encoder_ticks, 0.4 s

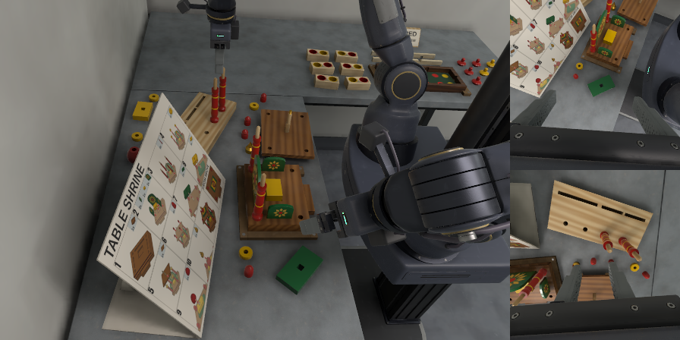R joints 9 28 11 79 -26 76 8, 515 -281 1038, 0 0 -100, 0 -100 0, 38. L joints -15 -12 -29 107 6 77 -88, 333 274 1125, 17 -50 -85, -95 -31 0, 110. Torso joints 516. Base. Camera 532 621 1587, -11 -69 -72, -99 6 10
2149,2363,2179,2951,1752,2909,2143,38,1873,1911,1716,3264,2120,2921,1044,110,516,0,0,2048

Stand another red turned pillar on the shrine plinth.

2186,2387,2164,2938,1749,2879,2101,38,1873,1910,1716,3264,2120,2921,1044,110,516,0,0,2048
